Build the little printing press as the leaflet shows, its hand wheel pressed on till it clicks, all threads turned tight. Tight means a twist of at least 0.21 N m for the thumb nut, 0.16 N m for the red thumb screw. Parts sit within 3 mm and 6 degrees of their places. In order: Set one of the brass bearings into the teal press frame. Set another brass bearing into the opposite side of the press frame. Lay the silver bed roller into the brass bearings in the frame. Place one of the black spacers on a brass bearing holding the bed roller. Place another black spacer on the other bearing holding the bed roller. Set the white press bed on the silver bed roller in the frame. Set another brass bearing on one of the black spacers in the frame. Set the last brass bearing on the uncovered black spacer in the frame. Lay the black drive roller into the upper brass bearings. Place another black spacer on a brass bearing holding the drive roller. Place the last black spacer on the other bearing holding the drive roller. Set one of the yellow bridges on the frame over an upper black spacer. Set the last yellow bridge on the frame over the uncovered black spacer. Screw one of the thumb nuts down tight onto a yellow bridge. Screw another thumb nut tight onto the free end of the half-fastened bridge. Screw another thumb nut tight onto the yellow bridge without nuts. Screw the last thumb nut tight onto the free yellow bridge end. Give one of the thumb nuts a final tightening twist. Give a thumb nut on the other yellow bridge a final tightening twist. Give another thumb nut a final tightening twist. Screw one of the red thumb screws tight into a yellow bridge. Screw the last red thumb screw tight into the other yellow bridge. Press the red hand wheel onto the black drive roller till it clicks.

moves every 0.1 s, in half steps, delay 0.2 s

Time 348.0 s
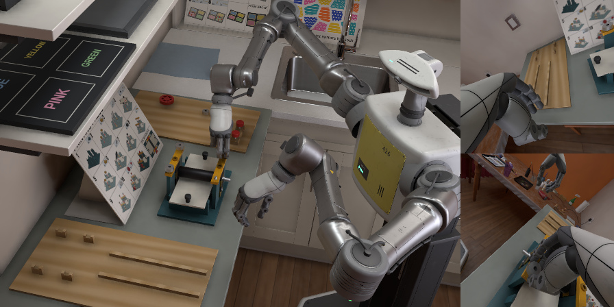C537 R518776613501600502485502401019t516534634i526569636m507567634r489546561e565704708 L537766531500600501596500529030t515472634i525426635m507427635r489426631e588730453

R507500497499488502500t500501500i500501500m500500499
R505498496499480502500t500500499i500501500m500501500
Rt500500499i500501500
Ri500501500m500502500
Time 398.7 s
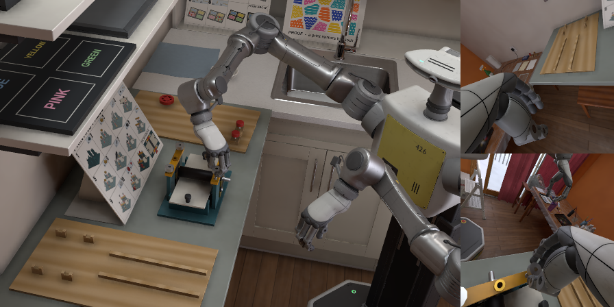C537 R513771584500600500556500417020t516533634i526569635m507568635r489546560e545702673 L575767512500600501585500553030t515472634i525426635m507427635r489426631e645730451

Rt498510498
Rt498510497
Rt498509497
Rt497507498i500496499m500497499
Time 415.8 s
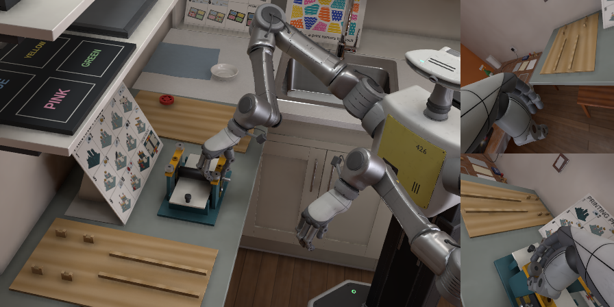C537 R513777585500600502410501456025t515530633i526572634m506571634r489546560e550696676 L575766512500600501585500553030t515472634i525426635m507427635r489426631e645730451

R503496499497420498500
R502494501496424500500e501496498
R500494500496426500500e486514491
R500496500498426499500i500498500e475530487
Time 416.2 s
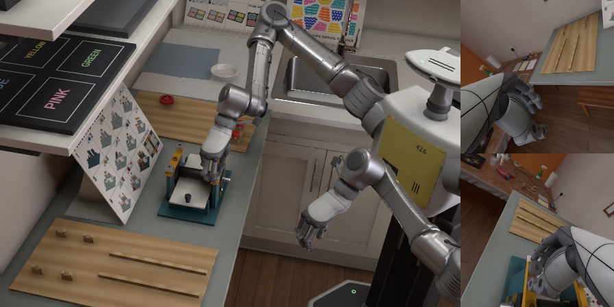C537 R513777585500600502456502410027t515529633i526573635m506572634r489545562e555697685 L575767512500600501585500553030t515472634i525426635m507427635r489426631e645730451

R504498498499420497500t500500501i499502501m501503501r500498510e463546477
R505496496499408497500t500501501e452556463
R505496496498406496500t500502501m501502501r500499507
R505496496498428496500t500503501
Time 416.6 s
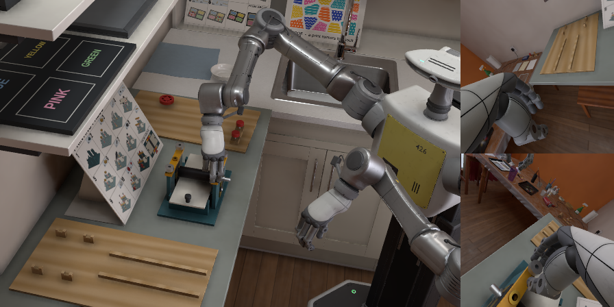C537 R512777585499600502512502401029t515529634i526575636m506574635r489543568e551702683 L575766512499600500585500553030t515472634i525426635m507427635r489426631e645730451

R505494496499460497500t500501500i500498500m500499500
R505496496501496498500t500507498i500494499m500495499r500500498
R506496499500532500500t500502500i500497500m500498500r500501500
R504498500500568500500t500498500i500496500m500496500r500500501
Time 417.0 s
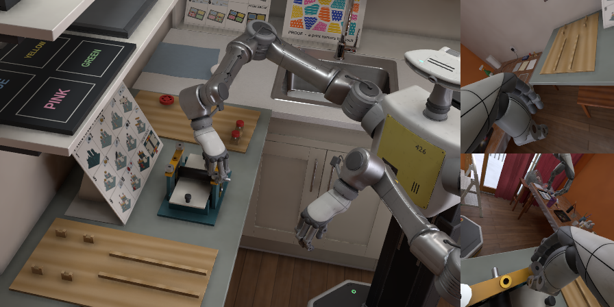C537 R513776585500600501552501415026t515532634i525574636m507574635r489543571e544709676 L575767512500600501585500553030t515472634i525426635m507427635r489426631e645730451

R502498501501590503500t500501500i500499500m500499500r500500501
R502498501499592502500t501509497i500495498m500495498r500500498e536478541
R503498499499586502500t502518494i499491497m499491496r500500497
R503498499498582503500t502520493i498489497m499489496r500500497
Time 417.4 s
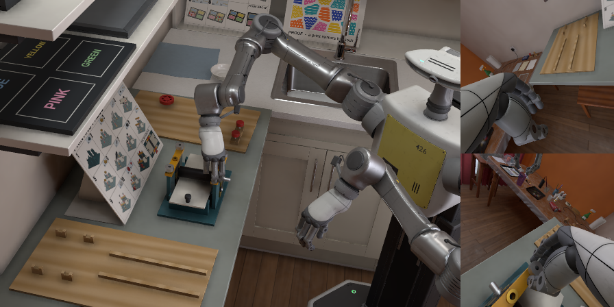C537 R513777585500600502504502400023t516533634i526571636m507573635r489544571e549707683 L576766512499600500585500553030t515472634i525426635m507427635r489426631e645730451

R504496498498584503500t501518494r500500497
R504496498498586503500t501519494i498489497m500492498r500500497
R502496497498592503500t501518494r500500497e482504477
R502496497498604503500t501519493m500493497r500500497
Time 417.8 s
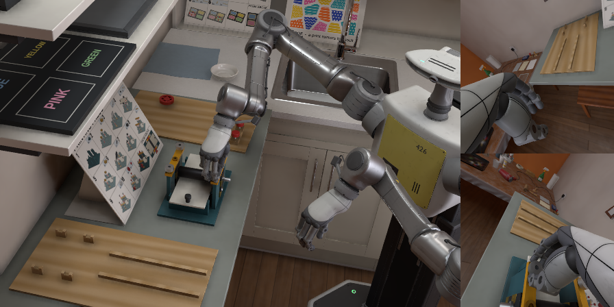C537 R513777585501600502445502417018t516536633i526570635m506570634r489544567e553705688 L575766512500600501585500553030t515472634i525426635m507427635r489426631e645730451

R501498498499614502500t501519494r500501497e455490425
R501498498501620503500t501517494i497490497m500494497r500501497
R498496499502620501500t501517494i497491497r500501497e451478379
R498496499502620501500t501517494m500495498r500501498
